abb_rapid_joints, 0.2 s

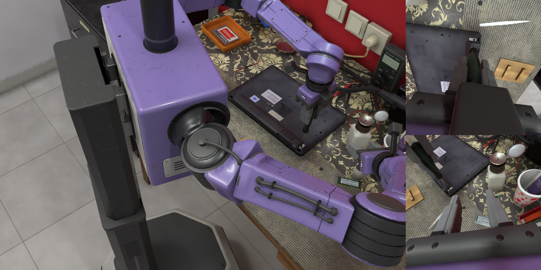R joints 112 57 37 103 4 -35 87, 511 -169 178, 20 79 -58, 97 -24 0, 42. L joints 78 18 90 96 45 106 152, 446 -12 162, 0 0 -100, -95 -30 0, 23. Torso joints 785. Base. Camera -107 -685 1096, 21 59 -78, 94 -34 -1
T_ROB_R: MoveAbsJ [111.7,57.4,37.2,102.9,3.5,-35.3,87.2], vmax, fine, tool0;
T_ROB_R: g_MoveTo 41.6;
T_ROB_L: MoveAbsJ [78.3,18.3,89.9,96.1,44.8,105.8,152.0], vmax, fine, tool0;
T_ROB_L: g_MoveTo 23.2;
Set_torso [784.9];
Set_base [0.0,0.0,0.0];

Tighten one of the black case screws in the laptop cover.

T_ROB_R: MoveAbsJ [111.7,57.5,37.2,102.9,3.6,-35.4,87.3], vmax, fine, tool0;
T_ROB_L: MoveAbsJ [78.4,18.0,89.9,95.8,44.9,106.0,151.9], vmax, fine, tool0;
T_ROB_L: g_MoveTo 0.0;
Set_base [0.1,0.0,0.0];
